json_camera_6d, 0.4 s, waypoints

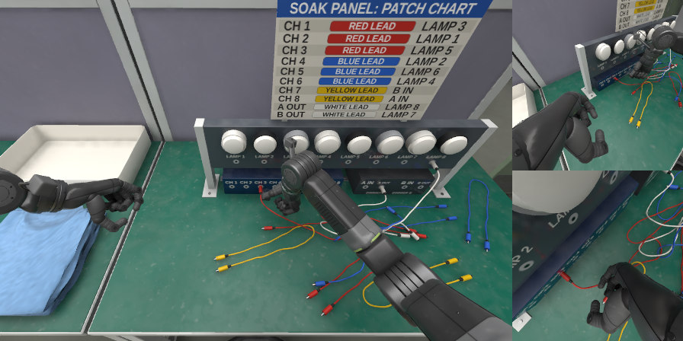R 41 97 730, -69 42 59, 71 30 63, 13, tips 17 27 106, 18 67 108, 6 43 74, -10 40 66, -22 39 60. L -274 105 526, 46 74 49, -32 65 -69, 13, tips 17 -27 106, 18 -66 108, 6 -43 75, -10 -40 66, -22 -39 60. Base. Head 0 47. Camera 1484, 0 -68 -73
{"right": {"position": [0.041, 0.097, 0.730], "rotation": [-0.085, -0.858, 0.507, 0.714, 0.302, 0.631], "gripper": 0.013, "thumb": [0.017, 0.027, 0.106], "index": [0.018, 0.067, 0.108], "middle": [0.006, 0.043, 0.074], "ring": [-0.010, 0.040, 0.066], "little": [-0.022, 0.039, 0.060]}, "left": {"position": [-0.274, 0.105, 0.526], "rotation": [0.831, -0.162, -0.533, -0.317, 0.650, -0.691], "gripper": 0.013, "thumb": [0.017, -0.027, 0.106], "index": [0.018, -0.066, 0.108], "middle": [0.006, -0.043, 0.075], "ring": [-0.010, -0.040, 0.066], "little": [-0.022, -0.039, 0.060]}, "base": [0.000, 0.000, 0.000], "head": [0.001, 0.821]}

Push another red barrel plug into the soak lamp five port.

{"right": {"position": [0.043, 0.108, 0.714], "rotation": [-0.485, -0.797, 0.360, 0.672, -0.076, 0.737], "gripper": 0.014, "thumb": [0.017, 0.026, 0.107], "index": [0.017, 0.067, 0.108], "middle": [0.006, 0.043, 0.074], "ring": [-0.010, 0.040, 0.066], "little": [-0.021, 0.039, 0.059]}, "left": {"position": [-0.274, 0.105, 0.525], "rotation": [0.834, -0.163, -0.528, -0.308, 0.656, -0.689], "gripper": 0.013, "thumb": [0.017, -0.027, 0.106], "index": [0.018, -0.066, 0.108], "middle": [0.007, -0.044, 0.074], "ring": [-0.010, -0.040, 0.067], "little": [-0.020, -0.039, 0.059]}, "base": [0.000, -0.001, 0.000], "head": [0.000, 0.820]}
